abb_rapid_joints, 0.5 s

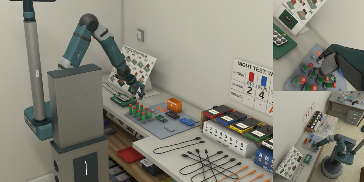R joints 88 22 129 -8 1, 91 -479 100, 1 -1 -100, 2 -100 1, 13, tips 15 27 124, 15 67 125, 6 43 74. Torso joints 665. Base. Camera -1553 620 960, 77 -51 -38, -55 -83 0
MoveAbsJ [88.2,21.8,129.2,-8.3,0.6], vmax, fine, tool0;
g_MoveTo 13.5;
Set_thumb [15.3,26.8,124.2];
Set_index [15.3,67.1,125.4];
Set_middle [6.3,43.3,74.0];
Set_torso [664.6];
Set_base [0.0,0.0,0.0];

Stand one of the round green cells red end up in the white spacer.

MoveAbsJ [89.0,22.1,129.1,-8.5,-0.2], vmax, fine, tool0;
g_MoveTo 13.6;
Set_thumb [15.0,26.3,124.7];
Set_index [15.1,67.2,125.4];
Set_middle [6.3,43.4,74.2];
